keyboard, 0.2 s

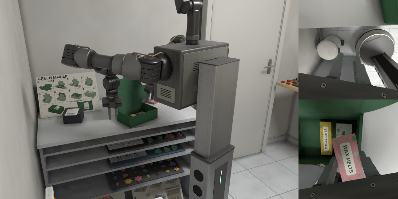R -2 596 1627, -16 98 10, 56 0 83, 49. L -216 603 1357, -1 100 0, 99 1 11, 24. Base. Camera 728, 0 34 94, 100 1 0

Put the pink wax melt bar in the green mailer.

R> a37 r1 s28 e5 x6
